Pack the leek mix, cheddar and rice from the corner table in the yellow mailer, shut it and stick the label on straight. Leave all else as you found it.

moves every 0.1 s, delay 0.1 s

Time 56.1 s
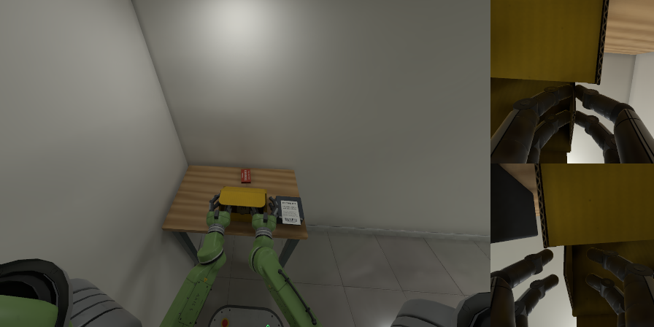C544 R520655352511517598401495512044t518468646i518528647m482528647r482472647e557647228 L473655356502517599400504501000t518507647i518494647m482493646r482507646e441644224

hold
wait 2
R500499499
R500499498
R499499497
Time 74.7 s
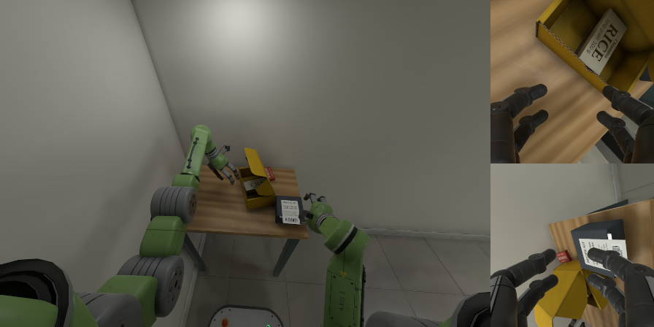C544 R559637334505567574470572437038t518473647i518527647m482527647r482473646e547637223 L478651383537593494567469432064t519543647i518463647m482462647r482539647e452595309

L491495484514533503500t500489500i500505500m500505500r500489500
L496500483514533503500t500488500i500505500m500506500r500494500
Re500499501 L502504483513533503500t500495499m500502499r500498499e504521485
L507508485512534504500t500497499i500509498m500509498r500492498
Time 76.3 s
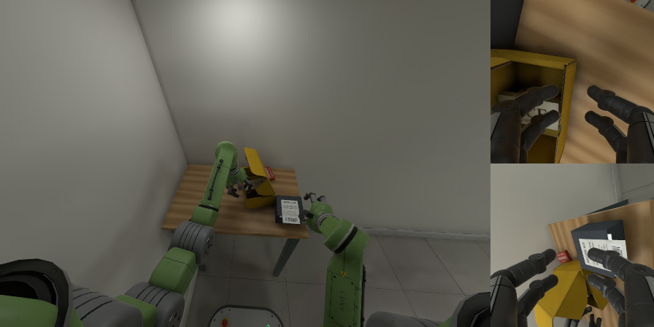C544 R559637334505567574470572438038t518473647i518527647m482527647r482473646e546637223 L495658369520598503406520473034t519525646i518475646m482476647r482525646e463617294

Re500499501 L502500499501502500500e501504502
hold
hold
hold
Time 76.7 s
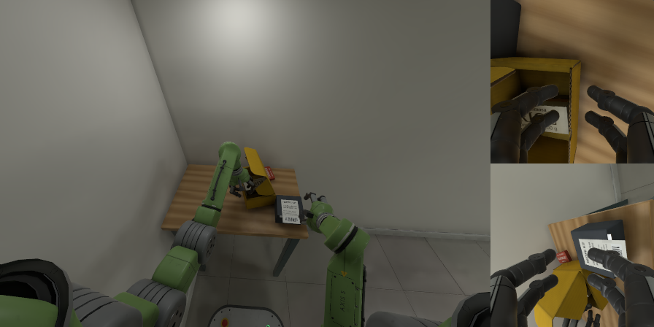C544 R559636334505567574470572437038t518473647i518527647m482527647r482473646e546636223 L497658369520598504404521480034t519525646i518475646m482476647r482525646e464618295

L499499499
Re500492497 L500502499t500496500i500505500m500505500r500495500e500495499
L501506499e500498497
L501510498t500496500i500505500m500505500e500503497
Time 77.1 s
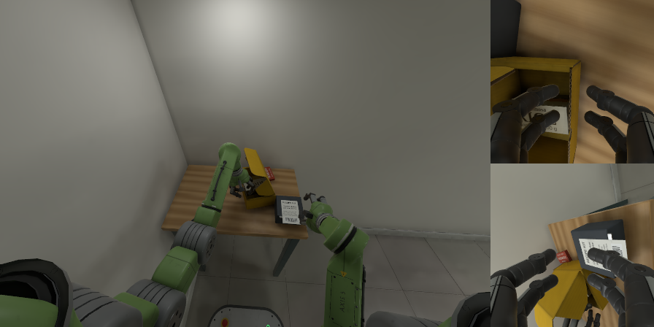C544 R559638334505567574470572437038t518473647i518527647m482527647r482473646e546637223 L497660369521598504404521480030t519523646i518477647m482478647r482523646e464619295

Re500501501 L501512497t500496500i500505500m500505500r500495500e501507498
L502510498t500496500i500505500m500505500r500495500
L502509499t500496500i500505500m500505500r500495500
L501507499t500496501i500505500m500505500r500495500
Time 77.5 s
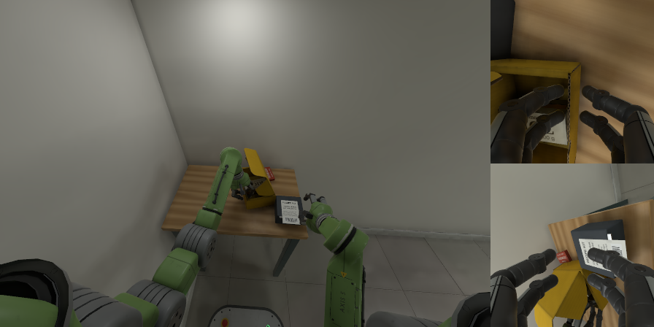C544 R559637334505567574470572437038t518473647i518527647m482527647r482473646e546636222 L498665368521598504404521480019t519518646i518483647m482484647r482517646e464620294

Lt500496501i500505500m500505500r500495500
Lt500496500i500505500m500505500r500495500
Lt500494500i500505500m500505500r500495500
Lt500494500i500505500m500505500r500495500
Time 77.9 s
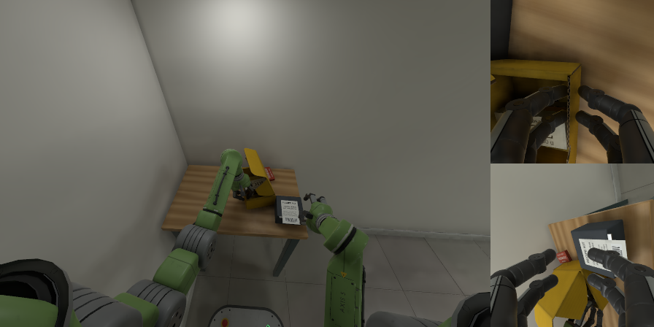C544 R559637334505567574470572438038t518473647i518527647m482527647r482473646e546636222 L498666368520598504404521480008t519513647i518489647m482489647r482512647e464621293

Lt500495500i500505500m500506500r500495500
Lt500495500i500503500m500501500r500495500
Lt500497499i500505498m500505498r500496498
Lt500493496i500512494m500512494r500489494
L500500499t500489493i500518490m500519490r500483491
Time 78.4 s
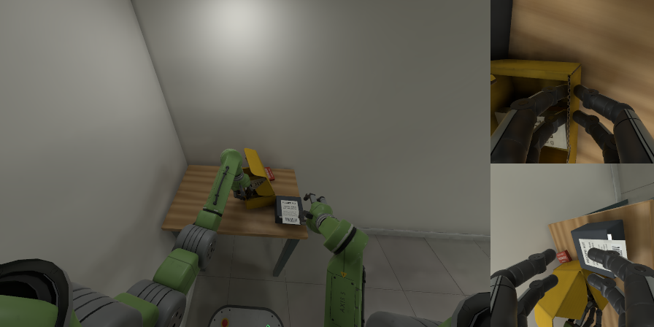C544 R559637334505567574470572438038t518473647i518527647m482527647r482473646e546636222 L498666369520598504404521480000t519508647i518491647m482491648r482508647e464621293

Lt500488494i500518490m500519490r500483491
hold
Lt500489495
Re500494497 L496499497500499500500
L488498494501496500500
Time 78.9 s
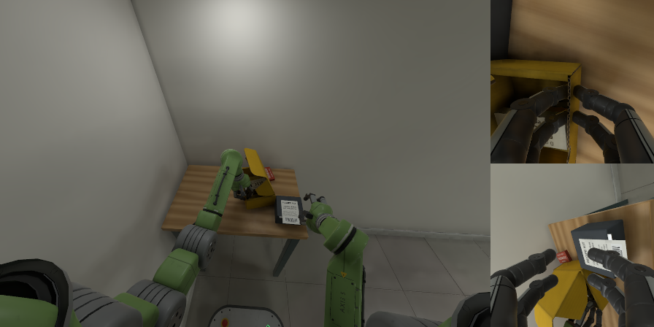C544 R559637334505567574470572438038t518473647i518527647m482527647r482473646e546636222 L498667368520598504404521480000t519507646i518493646m482493646r482507646e464621293

L484498490501493500500
L485498487500490500500
L489498486500488500500
L493499486500488500500
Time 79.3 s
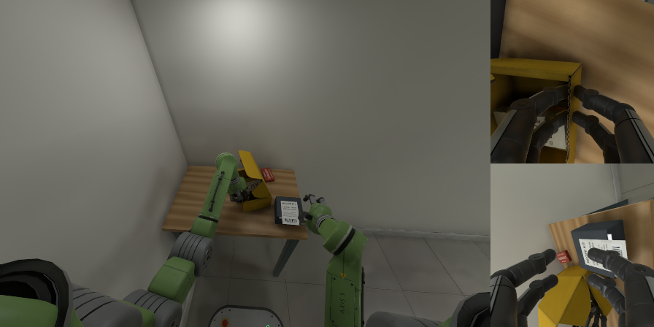C544 R559639334505567574470572438038t518473647i518527647m482527647r482473646e546636221 L494668365520598506406521473000t519507646i518493646m482493647r482507646e461624288

L497499486500487500500
L500499486500487500500
L502499486500487500500
L504499487500486500500
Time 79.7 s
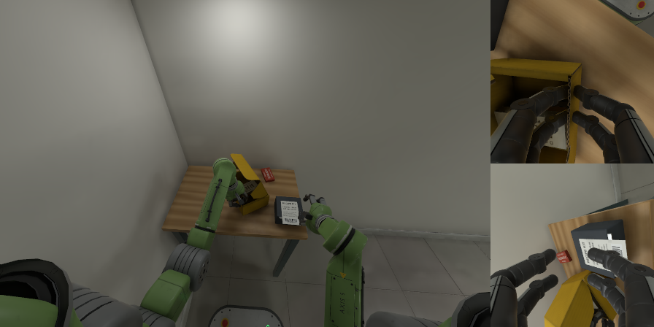C544 R559639334505567574470572438038t518473647i518527647m482527647r482473646e546636221 L491668359518598510414521453000t519507646i518493646m482493646r482507646e460627281

L504499487500486500500
L505499487500487499500
L505499488500487500500
L506498489500487500500
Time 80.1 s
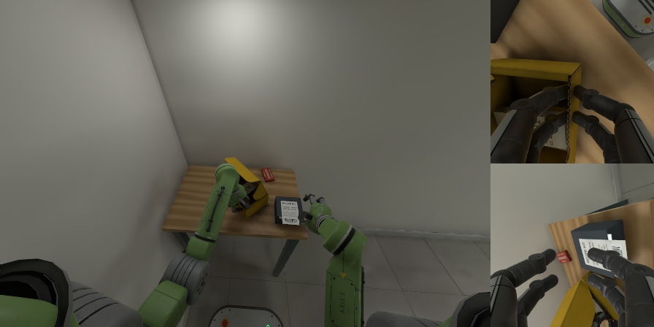C544 R559639334505567574470572438038t518473647i518527647m482527647r482473646e546636221 L493668354516598514425521437000t519507646i518493646m482493646r482507646e460628275

L507499489500487500500
L508499489500487500500
L508499489500487500500
L508499490500487499500
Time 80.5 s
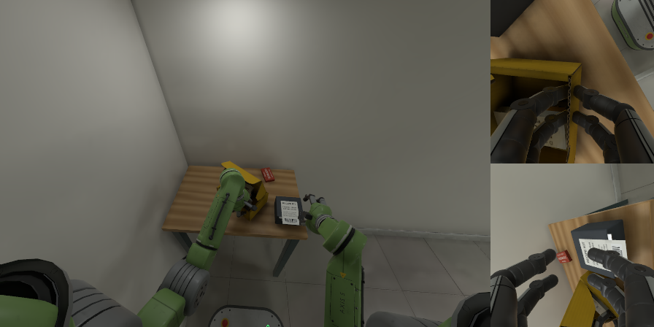C544 R559639334505567574470572438038t518473647i518527647m482527647r482473646e546636221 L496668350512598516439521423000t519507646i518493646m482493646r482507646e461628271

L508499490500487499500
L509499490500487500500
L510499490500487500500
L511498491500487500500
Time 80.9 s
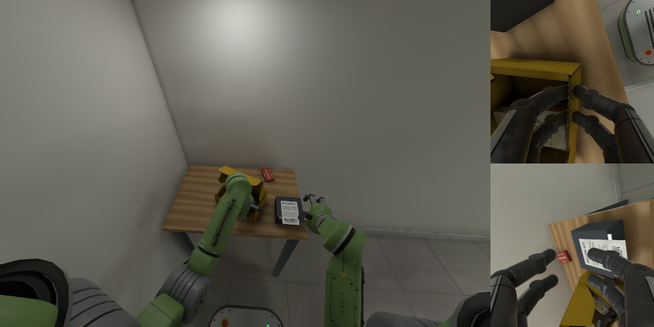C544 R559639334505567574470572438038t518473647i518527647m482527647r482473646e546636222 L499668346510598518454521414000t519507646i518493646m482493646r482507646e461628268

L511499491500487500500
L511499491500487500500
L511499492501486500500
L512499492501486500500
